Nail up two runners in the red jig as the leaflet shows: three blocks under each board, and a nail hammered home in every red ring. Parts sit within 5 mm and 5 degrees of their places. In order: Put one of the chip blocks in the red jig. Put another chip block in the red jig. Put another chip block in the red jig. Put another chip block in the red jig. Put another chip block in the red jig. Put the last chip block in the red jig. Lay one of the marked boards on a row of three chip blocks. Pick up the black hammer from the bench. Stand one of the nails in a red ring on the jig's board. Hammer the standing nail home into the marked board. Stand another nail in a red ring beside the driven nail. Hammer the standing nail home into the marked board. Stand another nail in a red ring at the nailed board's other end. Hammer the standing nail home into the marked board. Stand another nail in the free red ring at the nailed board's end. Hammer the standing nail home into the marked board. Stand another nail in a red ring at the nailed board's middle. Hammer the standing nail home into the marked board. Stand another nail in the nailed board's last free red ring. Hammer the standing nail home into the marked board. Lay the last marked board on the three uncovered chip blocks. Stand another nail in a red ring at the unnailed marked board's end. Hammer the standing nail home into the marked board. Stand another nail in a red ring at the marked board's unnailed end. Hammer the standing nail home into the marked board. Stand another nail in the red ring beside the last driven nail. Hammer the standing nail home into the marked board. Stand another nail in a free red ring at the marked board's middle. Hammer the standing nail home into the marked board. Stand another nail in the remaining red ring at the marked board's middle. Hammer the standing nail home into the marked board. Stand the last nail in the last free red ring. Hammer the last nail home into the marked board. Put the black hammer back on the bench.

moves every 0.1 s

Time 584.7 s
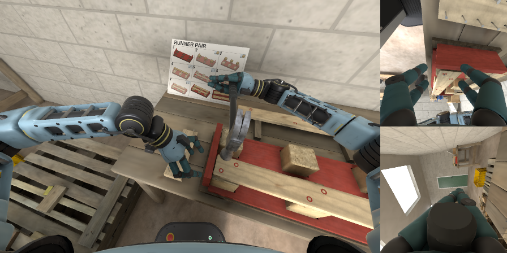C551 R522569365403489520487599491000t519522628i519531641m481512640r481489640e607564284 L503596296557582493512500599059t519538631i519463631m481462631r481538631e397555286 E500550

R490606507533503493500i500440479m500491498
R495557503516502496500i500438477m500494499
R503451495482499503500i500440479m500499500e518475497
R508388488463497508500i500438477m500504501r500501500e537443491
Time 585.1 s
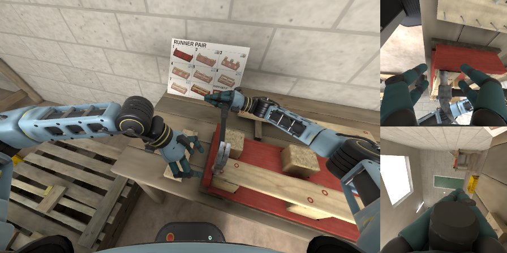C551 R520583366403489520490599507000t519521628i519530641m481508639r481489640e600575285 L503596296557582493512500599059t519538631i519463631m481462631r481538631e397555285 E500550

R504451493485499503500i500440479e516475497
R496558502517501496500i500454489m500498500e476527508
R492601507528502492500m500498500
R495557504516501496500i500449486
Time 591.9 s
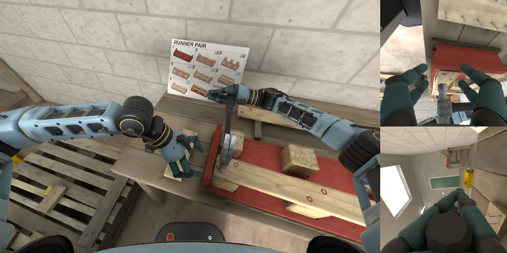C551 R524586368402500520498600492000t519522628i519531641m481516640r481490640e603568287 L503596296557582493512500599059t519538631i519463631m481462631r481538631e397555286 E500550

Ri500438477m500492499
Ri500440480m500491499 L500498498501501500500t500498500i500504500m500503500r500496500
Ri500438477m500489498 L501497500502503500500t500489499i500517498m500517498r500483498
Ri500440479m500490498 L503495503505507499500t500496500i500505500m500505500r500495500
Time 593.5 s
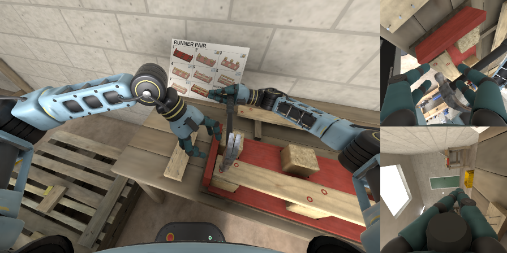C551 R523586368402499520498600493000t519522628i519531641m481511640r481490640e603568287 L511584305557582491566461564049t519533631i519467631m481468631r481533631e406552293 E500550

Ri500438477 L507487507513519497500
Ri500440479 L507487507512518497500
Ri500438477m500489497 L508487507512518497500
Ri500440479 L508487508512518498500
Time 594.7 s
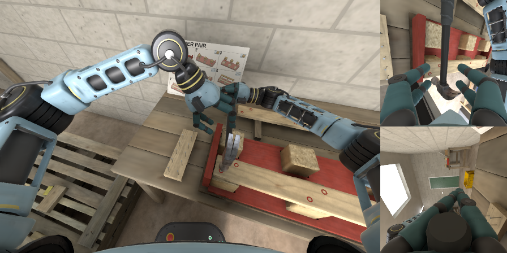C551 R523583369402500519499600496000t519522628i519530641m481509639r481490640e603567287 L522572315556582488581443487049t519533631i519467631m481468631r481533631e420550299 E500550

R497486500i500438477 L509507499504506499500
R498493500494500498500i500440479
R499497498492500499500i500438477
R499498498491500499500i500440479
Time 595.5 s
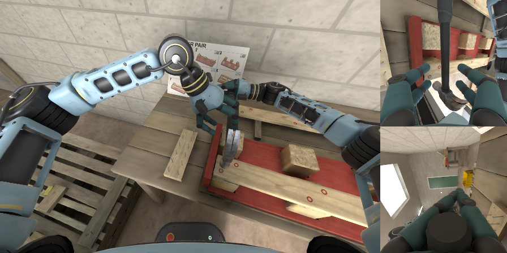C551 R523581369402502519501600493000t519522628i519531641m481509639r481490640e603565287 L523574315556582488580443483049t519533631i519467631m481468631r481533631e422550300 E500550

Ri500438477m500491498
Ri500440479
Ri500438477
Ri500440479m500491498
R499499498i500438477
Ri500440479
Ri500438477
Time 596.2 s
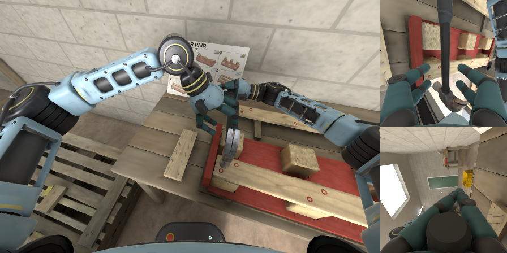C551 R523582369402502519501600493000t519522628i519531641m481511640r481490640e603565287 L523574315556582488580443483049t519533631i519467631m481468631r481533631e422550300 E500550

Ri500440479
Ri500438477
Ri500440479
Ri500438477 Lt500495500i500505500m500505500r500495500
Ri500440479 L501501499
Ri500438477m500490498 L504504499499499500500t500495500i500505500m500505500r500495500
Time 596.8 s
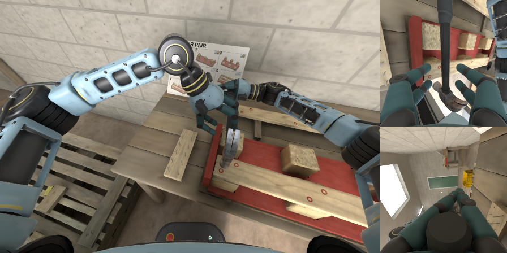C551 R523582369402502519501600493000t519522628i519531641m481511640r481490640e603565287 L523574315556582488580443483043t519530631i519470631m481470631r481530631e422551300 E500550

Ri500440479 L510510498497499500500i500502500m500502500r500498500
Ri500438477 L514513498496499500500t500493499i500510498m500510498r500490498
R499499498494499499500i500440479m500490498 L511511498t500497500i500503500m500503500r500497500
Ri500438477m500490498 L506506498t500493499i500510498m500511498r500490498
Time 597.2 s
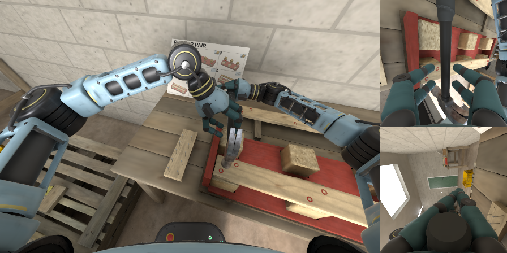C551 R523582369402502519501600492000t519522628i519531641m481514640r481490640e603565287 L528578315556582485581442486031t519524631i519477631m481477631r481524631e426552301 E500550

Ri500440479m500489498 Lt500501500i500498500m500498500r500502500
Ri500438477 Lt500496500i500503500m500503500r500497500
Ri500440479m500487497 Lt500496501i500503501m500503501r500502501
Ri500438477 Li500503501m500503501
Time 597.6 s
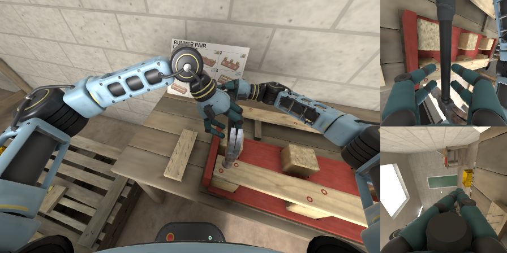C551 R523582369402503518501600492000t519522628i519531641m481514640r481490640e603565288 L528578314556582485581442486025t519520631i519480631m481480631r481522631e426553301 E500550

R499498499i500440479m500487497 Lt500495500i500504500m500504500
Ri500438477m500486496 Lt500494500i500505500m500505500
Ri500440479 Lt500494500i500505500m500505500
Ri500438477 Lt500499500i500501500m500501500r500499500
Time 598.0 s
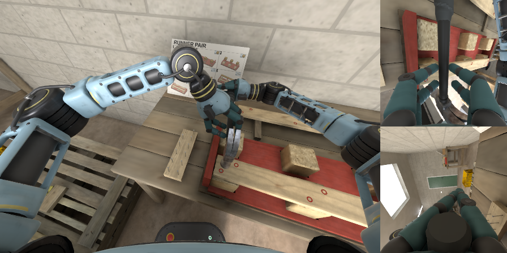C551 R523582369402503518501600492000t519522628i519531641m481508639r481490640e603565288 L528578314556582486580442486017t519516632i519483631m481483631r481523631e426553301 E500550

Ri500440479 Lt500490496i500513495m500514495r500485496
Ri500438477m500491498 Lt500481490i500527486m500527486r500471488
Ri500440479m500492498 Lt500473485i500536477m500536476r500464479
Ri500438477m500492498 Lm500535477r500470482
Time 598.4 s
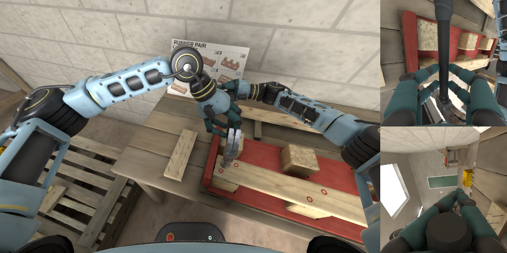C551 R523582369402503518501600492000t519522628i519531641m481508639r481490640e603565288 L528578314556582486580442486013t519515631i519486630m481486631r481515629e426553301 E500550

Ri500440479m500490498 Lr500471483
Ri500438477m500491498
Ri500440479m500491498 Lt499475487
Ri500438477m500489498
Ri500440479m500489498
Ri500438477m500488497
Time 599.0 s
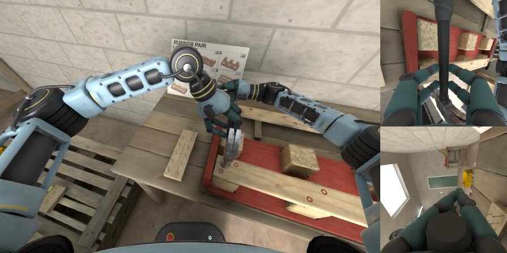C551 R523582369402503519501600493000t519522628i519531641m481515641r481490640e603565288 L528578314556581486580442486013t518515631i519486630m481486631r481515629e426553301 E500550

Ri500440479m500487497
Ri500438477m500487497
Ri500440479m500486497 L498499499
Ri500438477
Ri500440479
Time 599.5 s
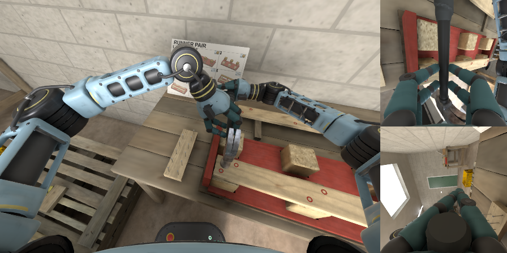C551 R523582369402503518501600492000t519522628i519530641m481512640r481490640e603565288 L528578315556581486580442486013t518515631i519486630m481486631r481515629e426553301 E500550

Ri500438477m500485496
Ri500440479
Ri500438477 Lt500475486r500472484
Ri500440479 Lt500486494i500521490m500521490r500483493
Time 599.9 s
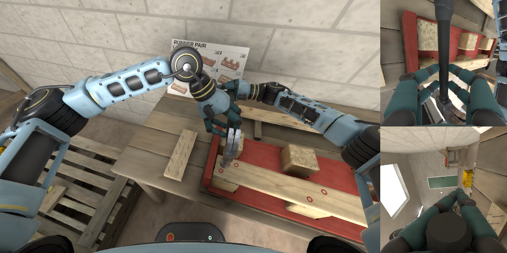C551 R523582369402503519501600492000t519522628i519531641m481508639r481490640e603565288 L528578315556581485580442486013t519515631i519486630m481486631r481515629e426553301 E500550

Ri500438477 Lt500499499i500502499m500502499r500498499
Ri500440479m500490497 Lt500502500i500498500m500498500r500502500
Ri500438477 Lt500503500i500496500m500496500r500503500
Ri500440479 Lt500509500i500491500m500490500r500509501
Ri500438477 Lt500510500i500491500m500490500r500512501
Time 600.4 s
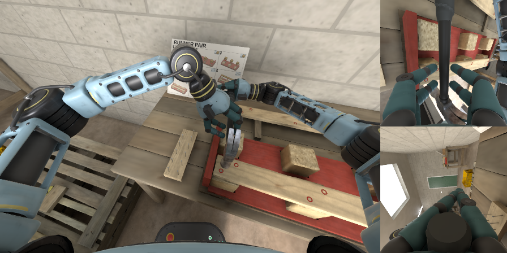C551 R523582369402503518501600492000t519522628i519531641m481507638r481490640e603565288 L528578315556582486580442486027t519522631i519479631m481479631r481521630e426553301 E500550

Ri500440479 Lt500506500m500493500r500508501
Ri500438477 Lr500502501
Ri500440479
Ri500438477m500492498
Ri500440479
Ri500438477m500493499
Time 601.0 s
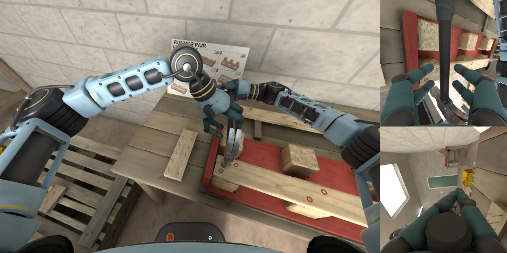C551 R523582369402503518501600492000t519522628i519531641m481507639r481490640e603565288 L528578315556582486581442486036t519526631i519474631m481474631r481526631e426553301 E500550

Ri500440479m500493499
Ri500438477m500494499 Lr500501500
Ri500440479m500493499 L499500498t500498500i500502500m500503500r500497500
Ri500438477m500493499 L501501498499499500500t500495499i500508499m500508498r500492498
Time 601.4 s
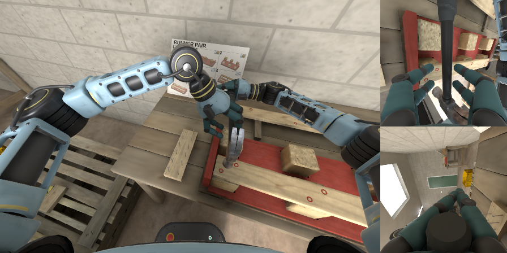C551 R523582369402503518501600492000t519521628i519530641m481514640r481490640e603565288 L528578315556582486580442486035t519526631i519474631m481474631r481525631e426553301 E500550

Ri500440479 L502501498t500489497i500517495m500517495r500483495
Ri500438477 Lt500497500i500502500m500502500r500498500
Ri500440479 Lt500498502i500502502m500501502r500504502
Ri500438477m500489498 Lt500499502i500495502m500495502r500506502
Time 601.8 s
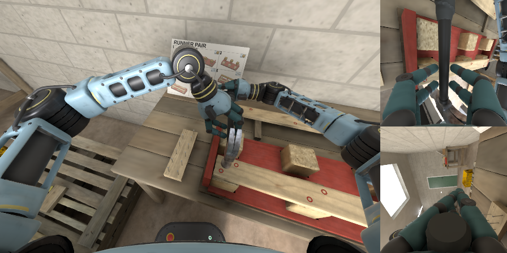C551 R523582369402503518501600492000t519521628i519530641m481516641r481490640e603565288 L529579314556581485581442487020t519519630i519483629m481483629r481518630e427553301 E500550

Ri500440479m500488498 Lt500496501
Ri500438477 Lt500494500
Ri500440479m500488497 Lt500496500
Ri500438477m500487497 Lt500490496i500516495m500516495r500484495
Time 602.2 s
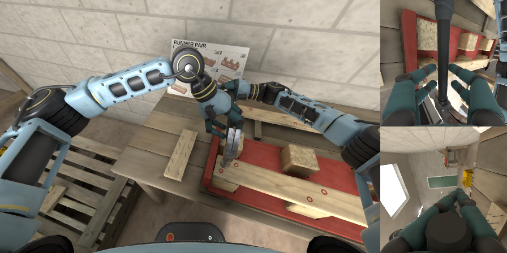C551 R523582369402503518501600492000t519522628i519531641m481515640r481490640e603565288 L529579314556581485581442487020t519515632i519479631m481479631r481523631e427553301 E500550

Ri500440479m500487497 Lt500482491i500530487m500530487r500470487
Ri500438477m500486496 Lt500477486i500537479m500537479r500463479
Ri500440479 Lt500476486i500533481m500533481r500471483
Ri500438477m500487496
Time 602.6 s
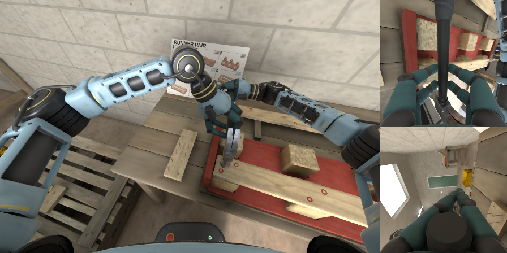C551 R523582369402503518502600492000t519522628i519531641m481508639r481490640e603565288 L529579314556582485581442487013t519513630i519484630m481484630r481514629e427553301 E500550

Ri500440479m500487496 Lt500477487
Ri500438477
Ri500440479m500490497
Ri500438477
R499499498501500500500t500510493i500487499m500507502r500497500
Rt500490505i500499500m500520503r500484501
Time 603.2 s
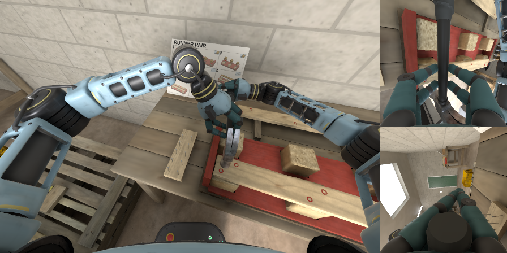C551 R523582369402503518501600494000t519520629i519531641m481510639r481488640e603565288 L529579314556582485581443487013t519513630i519484630m481484630r481513629e427553301 E500550

Rt500462512i500512498m500539500r500471500
Rt500435509i500529493m500543496r500455495
Rt500424497i500534490m500538492r500459491
Rt500451492i500524492
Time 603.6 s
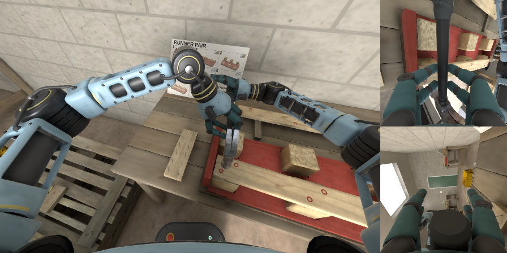C551 R523582369402503518501600493078t519459639i519553637m481550637r481450637e603565288 L529579314556582485581442487013t519513630i519484630m481483630r481513629e427553301 E500550

Ri500513495m500516494r500484494
Rt500492496i500505497m500509496 Lt500479489i500534480m500534480
hold
R498499497i500501499
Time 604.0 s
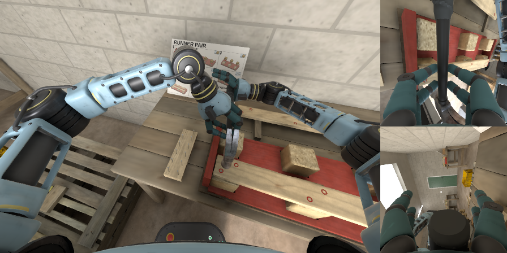C551 R523582369402503518502600492112t519434631i519565631m481566631r481434632e603565288 L529579314556581485581442487013t519513630i519484630m481483630r481513629e427553301 E500550

R498499493
R496500486
R495501478501500499500
R494501476
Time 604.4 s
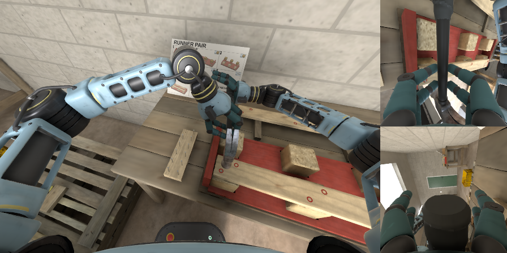C551 R522582364402503518502600493112t519434631i519566631m481566631r481434632e605565285 L529579314556581485581442487013t519513630i519484630m481483630r481513629e427553301 E500550

R496500483
hold
hold
hold
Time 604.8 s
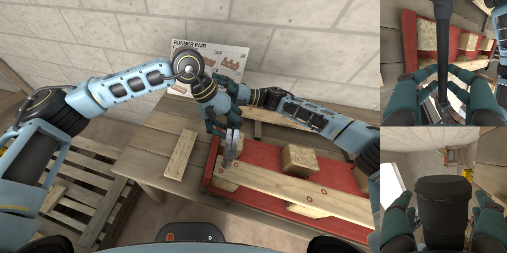C551 R521582361402504518502600493112t519434631i519566631m481566631r481434632e608565283 L529579314556581485581442487013t519513630i519484630m481483630r481513629e427553301 E500550

hold
Rt500504502i500498501m500498501r500502501
Rt500526508i500488505m500487505r500508503
Rt500555508i500469509m500469509r500534509
Rt500575496i500454508m500454508r500543508
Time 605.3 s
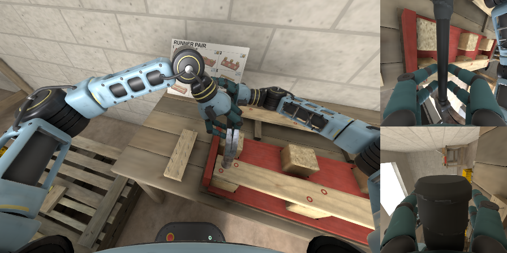C551 R521582361402504518502600493078t519460639i519554636m481554636r481444636e608565283 L529579314556582485581442487013t519513630i519484630m481483630r481513629e427553301 E500550

Rt500576478i500460504m500460504r500542505
Rt500548479i500474501m500473501
Rt500523485i500489500m500489500r500513499
Rt500517488i500485499m500494500r500510499
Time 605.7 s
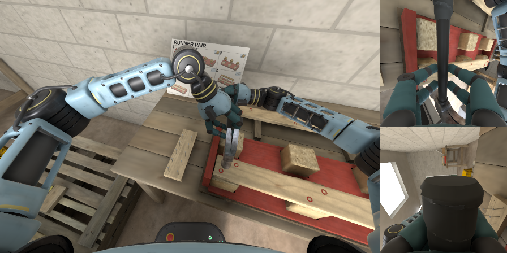C551 R521582361402504518502600493000t519519629i519531641m481518641r481483641e608565283 L529579314556581485581442487013t519513630i519484630m481483630r481513629e427553301 E500550

Rt500518486m500493499r500506499
R499499498500500500500t500520484i500481499m500492499r500503499
Rt500522483i500477498m500491499r500502499
Rt500523481i500474497m500492498
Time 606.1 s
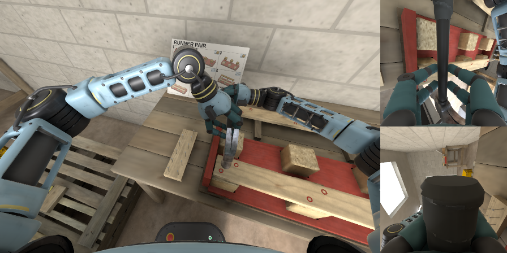C551 R521582361402503518502600495000t519520629i519531641m481515641r481489640e608565283 L529579314556581485581442487013t519513630i519484630m481483630r481513629e427553301 E500550

Rt500525479i500473497
Rt500525479i500469496m500493498
Rt500526477i500466495m500492498
Rt500527475i500463494
Rt500528474i500460493
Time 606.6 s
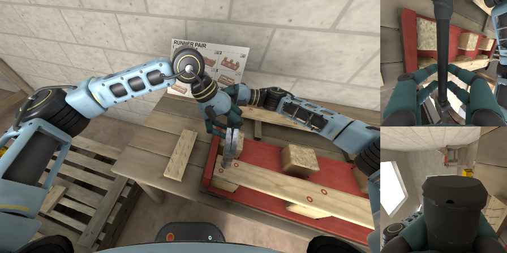C551 R521582361402503518502600495000t519522627i519533641m481508639r481490639e608565283 L529579314556581485581442487013t519513630i519484630m481483630r481513629e427553301 E500550

Rt500528473i500458492 Lt500480490i500534479m500534479
Ri500455491
Rt500529472i500453490m500497500
Rt500529471i500451488
Ri500449487
Rt500530470i500447486m500496499
Ri500445484m500493498
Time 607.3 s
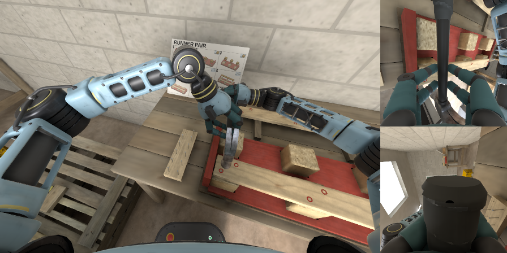C551 R521582361402503518502600495000t519522628i519531641m481511640r481490639e608566283 L529579314556581485581442487013t519513630i519484630m481483630r481513629e427553301 E500550

Rt500531469i500444483
Rt500531468i500443482m500495499
hold
Rt500532467i500443481m500498500
hold
Rt500532466m500497499
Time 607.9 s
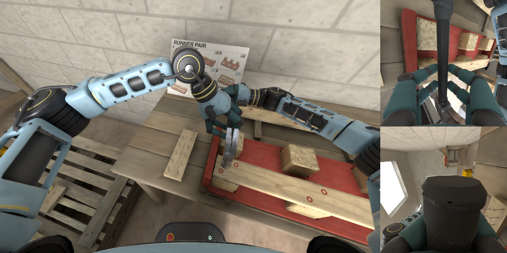C551 R521582361402503518502600495000t519521628i519530641m481512640r481490639e608566283 L529579314556581485581442487013t519513630i519484630m481483630r481513629e427553301 E500550

Ri500443481m500497499
hold
Rt500533465m500495499
hold
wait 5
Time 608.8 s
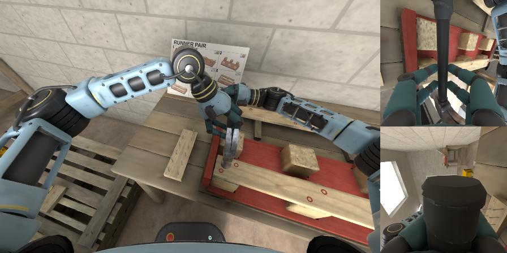C551 R521582361402503518502600495000t519521628i519530641m481510640r481490639e608565283 L529579314556581485581442487013t519513630i519484630m481483630r481513629e427553301 E500550

hold
hold
hold
hold
hold
Lt500480491i500535478
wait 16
Rm500497499 Lt500489495i500521490m500521490r500484492
Lt500499499i500502499m500502499r500498499
Lt500502500i500498500m500498500r500502500
Rm500496499 Lt500504500i500496500m500496500r500504500
Rm500495499 Lt500511501i500492500m500492500r500510501
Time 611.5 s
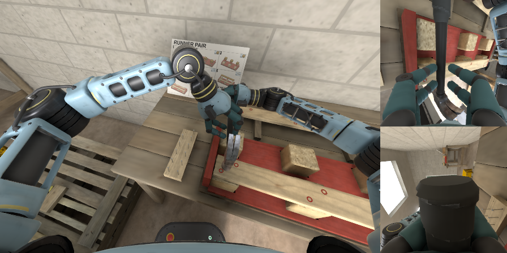C551 R521583361402503518502600496000t519521628i519530641m481512640r481490639e608566283 L529579314556581485581442487020t519517630i519480630m481480630r481516629e427553301 E500550

Rm500495499 Lt500512500i500491500m500492500r500511501
Rm500495499 Lt500509501r500509502
Lt500504500
Lr500503501
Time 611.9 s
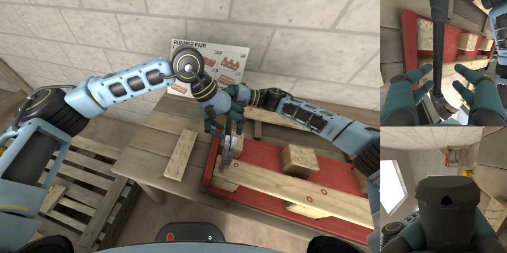C551 R521582361402502518502600498000t519521628i519530641m481513640r481490639e608566283 L529579314556581485581442487039t519527631i519472631m481473631r481526631e427553301 E500550

Rm500491499 Lt500501500
Rm500490498 L494495500r500502500
Rm500491499 L485485502
L476476504500499500500t500510500i500490500m500490500r500511500
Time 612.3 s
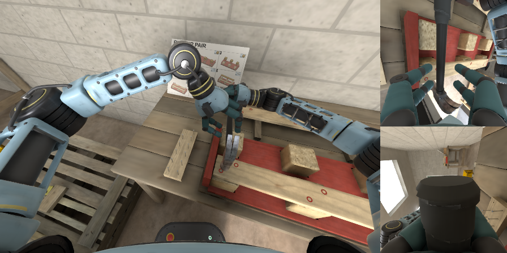C551 R521582361402502518502600498000t519521628i519530641m481514640r481490639e608566283 L526576315556581485581442488041t519528631i519471631m481472631r481528631e425552301 E500550

Rm500491498 L472471503498497500500
Rm500491498 L474476500495493501500
L481490495492488502500
Rm500490498 L487504491489484503500
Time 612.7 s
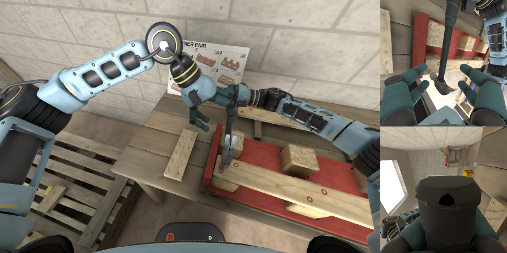C551 R521582361402502518502600498000t519521628i519530641m481513640r481490639e608566283 L519569316557581486582442497058t519537631i519463631m481463631r481537631e419549299 E500550

L490512489488482503500
Rm500489498 L491514488488481502500
Rm500488498 L490514488488480502500
Rm500489498 L491514488488481503500e486501495
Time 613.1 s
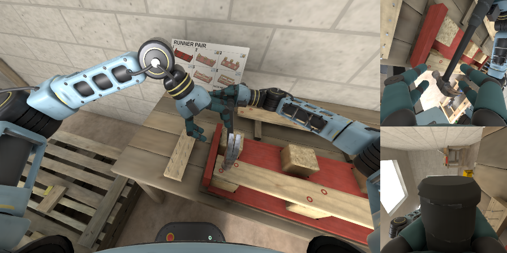C551 R521582361402502518502600498000t519521628i519530641m481513640r481490639e608566283 L515575311558581488580447527059t519538631i519462631m481463630r481538631e414551297 E500550

Rm500488497 L491514488487481503500
Rm500487497 L491513489487481503500
Rm500488497 L491514488488481502500
Rm500490498 L491513488488481503500
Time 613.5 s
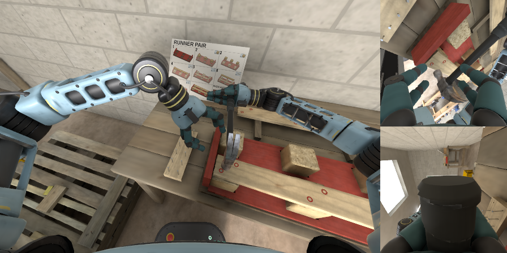C551 R521582361402502518502600498000t519521628i519530641m481510640r481490639e608566283 L513580308558580489572455553059t519538631i519462631m481463630r481538631e409551295 E500550

L491514488488481503500
L491514488488481503500
Rm500492498 L491514488488481502500
Rm500491498 L491514488488481502500
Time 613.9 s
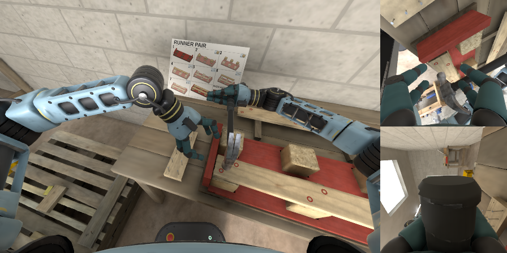C551 R521582361402502518502600498000t519521628i519530641m481512640r481490639e608566283 L510584305558581491560465572059t519538631i519462631m481463630r481538631e404552292 E500550

Rm500490498 L491514488488481502500
L491514488487481503500
Rm500491498 L491514488487481503500
L491513489487481503500
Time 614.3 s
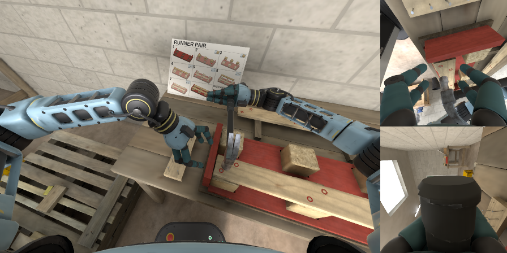C551 R521582361402502518502600498000t519521628i519530641m481514640r481490639e608566283 L507590300558581492539481590059t519538631i519462631m481463630r481538631e401554289 E500550

L491513489488481503500
R500503499495501500500m500489497 L491514489488481503500
R501512499493502503500 L491514488488481503500
R501517499493502504500m500489497 L493512489490484502500
